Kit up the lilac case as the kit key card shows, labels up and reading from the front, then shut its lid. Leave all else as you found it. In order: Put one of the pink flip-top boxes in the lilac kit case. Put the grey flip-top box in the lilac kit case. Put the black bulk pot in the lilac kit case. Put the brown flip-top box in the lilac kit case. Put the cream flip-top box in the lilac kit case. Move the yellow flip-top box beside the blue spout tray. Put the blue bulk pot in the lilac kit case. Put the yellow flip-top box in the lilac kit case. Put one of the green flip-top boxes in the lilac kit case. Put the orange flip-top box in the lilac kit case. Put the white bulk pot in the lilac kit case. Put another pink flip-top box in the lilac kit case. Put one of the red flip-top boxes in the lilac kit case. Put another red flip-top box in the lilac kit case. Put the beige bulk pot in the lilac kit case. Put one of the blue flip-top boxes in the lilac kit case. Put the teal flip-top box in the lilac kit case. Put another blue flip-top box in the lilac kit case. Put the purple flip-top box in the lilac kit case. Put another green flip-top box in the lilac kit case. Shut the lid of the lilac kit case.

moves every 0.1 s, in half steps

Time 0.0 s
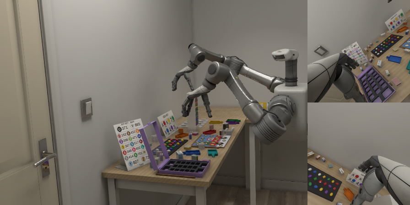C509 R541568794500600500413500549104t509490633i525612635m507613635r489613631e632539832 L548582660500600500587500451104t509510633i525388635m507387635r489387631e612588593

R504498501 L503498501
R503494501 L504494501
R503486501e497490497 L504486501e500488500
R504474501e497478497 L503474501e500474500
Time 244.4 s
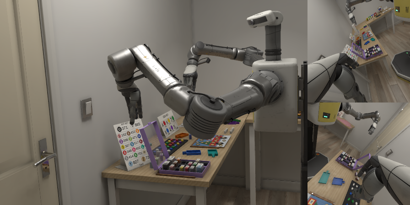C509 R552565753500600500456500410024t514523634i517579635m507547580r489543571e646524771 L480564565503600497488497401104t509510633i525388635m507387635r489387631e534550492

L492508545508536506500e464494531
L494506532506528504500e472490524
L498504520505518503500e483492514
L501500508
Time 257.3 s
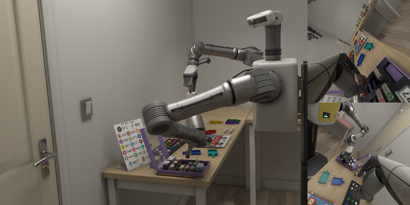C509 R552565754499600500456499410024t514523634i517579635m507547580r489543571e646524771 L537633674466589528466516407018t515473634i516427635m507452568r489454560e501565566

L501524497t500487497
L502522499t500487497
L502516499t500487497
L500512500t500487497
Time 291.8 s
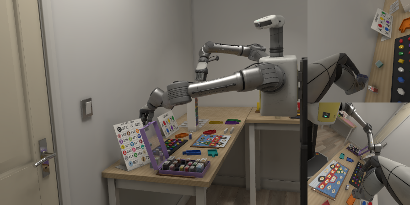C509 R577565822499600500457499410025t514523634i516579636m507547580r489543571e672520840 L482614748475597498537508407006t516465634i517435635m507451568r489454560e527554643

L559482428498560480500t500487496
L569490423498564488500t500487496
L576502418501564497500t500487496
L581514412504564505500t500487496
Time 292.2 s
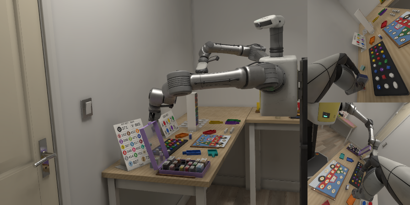C509 R577566822499600500457499410025t514523634i516579636m507547580r489543571e672520840 L495613735481598506498506400006t516465634i517435635m507451568r489454560e526541625

L585530411510562511500t500487496
L588540414517560513500t500487496
L586554417522556516500t500487496i502512496
L582564423527552518500t500487496
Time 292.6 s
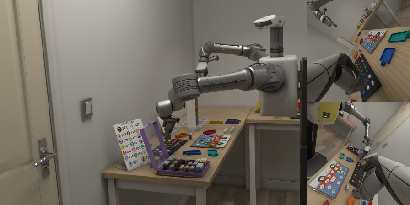C509 R577565822499600500457499410025t514523634i516579636m507547580r489543571e672520840 L512621718477593527455514412006t516465634i517435635m507451568r489454560e531543605

L568572438528542514500t500487496
L554572453524532509500t500487496
L536564469516520505500t500487496
L522552482509512503500t500487496e519556487
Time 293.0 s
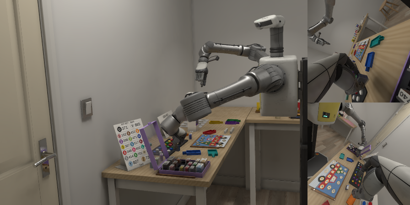C509 R577565821499600500457499410025t514523634i516579636m507547580r489543571e672520840 L524636708478584549434524429006t516466634i517435635m507451568r489454560e539561592

L510530492t500487496e508526498
Lt500487496e503512501
Lt500487496
L501498497t500487496
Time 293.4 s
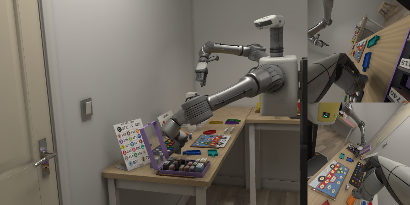C509 R577565822499600500457499410025t514523634i516579636m507547580r489543571e672520840 L525639708478584550432524430006t516466634i517435635m507451568r489454560e540564591

L501502497t500487496
L500512500t500487496
L500524500t500487496
L502526499t500487496
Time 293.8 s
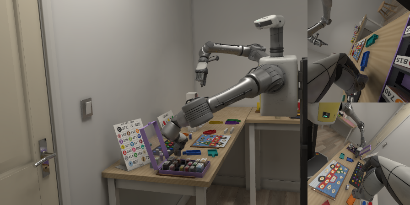C509 R577565822499600500457499410025t514523634i516579636m507547580r489543571e672520840 L524642708479584549432524430006t516466634i517435635m507451568r489454560e541567592

L501520497t500487496
L501512497t500487496
L502508499t500487496
L502504499t500487496
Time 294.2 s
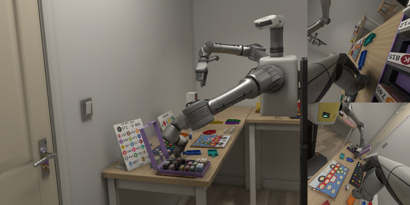C509 R577565822499600500457499410025t514523634i516579636m507547580r489543571e672520840 L524645708478584550433524430006t516466634i517435635m507451568r489454560e541569592

Lt500487496
Lt500487496
Lt500487496
Lt499490497i501509497
L501498497t500497499i501503499
L501496497t500501500i500499500
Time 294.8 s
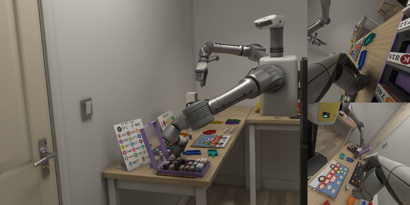C509 R577565822499600500457499410025t514523634i516579636m507547580r489543571e672520840 L524645708478584549433524430007t516466634i517434635m507451568r489454560e541569592

hold
L502496499t500501500i500499500
hold
L502494499t500503500i500497500
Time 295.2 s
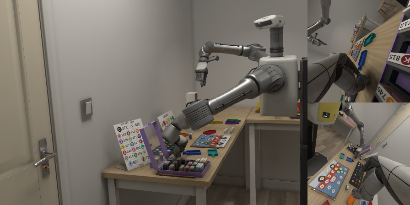C509 R577565822499600500457499410025t514523634i516579636m507547580r489543571e672520840 L524645708478584549432524430010t516468634i517432635m507451568r489454560e541569592

L502490499t499504500i499495500m500501503r500501503
L501482497m500502505r500502506
L501466497m500500506r500503507e493474498
L499450498497496499500m500502505r500502507
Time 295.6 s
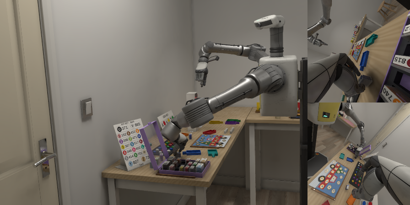C509 R577565822499600500457499410025t514523634i516579636m507547580r489543571e672520840 L524641708478584549433524430015t515471634i516427635m507453572r489456565e540566592

L496438499484484489500m499500507r500501505
L494438500472472478500
L490452501467462471500r500500502
L492474501467456469500m500499502
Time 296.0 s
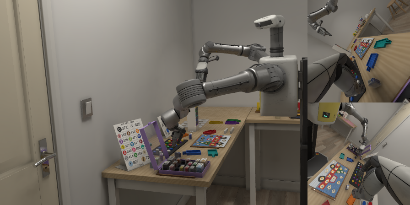C509 R577565822499600500457499410025t514523634i516579636m507547580r489543571e672520840 L523630707483594531450519416015t515472634i516427635m506453579r489457570e535546596

L492486501470452468500
L492492501477448468500m500500501
L494498500482444470500
L494500502485442473500
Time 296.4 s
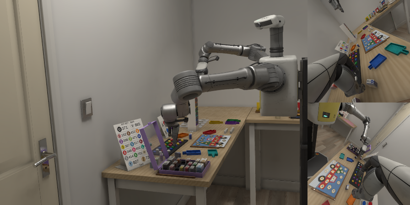C509 R577566822499600500457499410025t514523634i516579636m507547580r489543571e672520840 L521629707499600508488508401015t515472634i516427635m507453580r489457571e533541601

L499504503489440480500
L501504504494436489500
L506506504495434497500
L508506506494434506500
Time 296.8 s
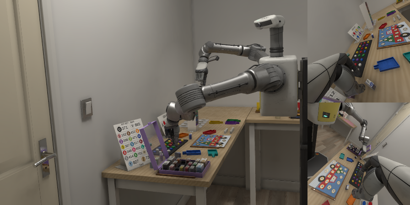C509 R577565822499600500457499410025t514523634i516579636m507547580r489543571e672520840 L521629708507600503528501404015t515472634i516427635m507453580r489457571e535556597

L511506509490436516500
L514508510486440521500
L513510508484450522500
L512514504482458521500e490542571
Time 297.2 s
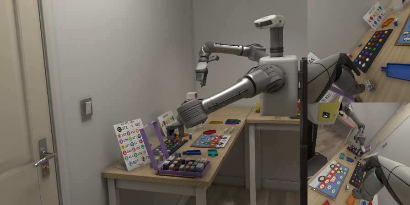C509 R577565822499600500457499410025t514523634i516579636m507547580r489543571e672520840 L523631710494600495570500429015t515472634i516427635m507453580r489457571e536571605

L511524501484470516500
L510530497487482513500
L507522496492492507500
hold
